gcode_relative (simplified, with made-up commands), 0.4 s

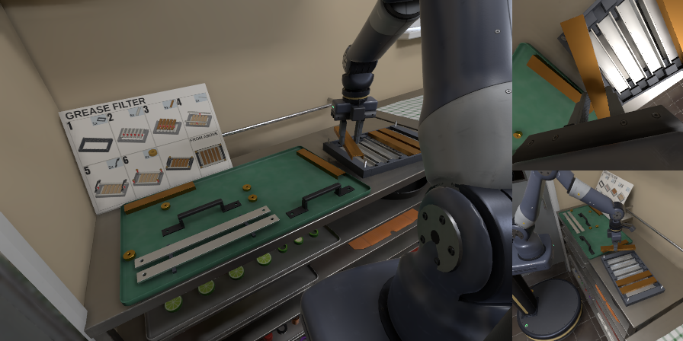R 548 -114 91, 4 0 -100, -19 -98 -1, 31. Base. Camera -65 244 417, 85 -9 -52, -17 -98 -10

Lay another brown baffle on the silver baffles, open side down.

G91 G1 X16.8 Y-86.1 Z-2.4 A0.0 B-0.6 C11.5 S18.9
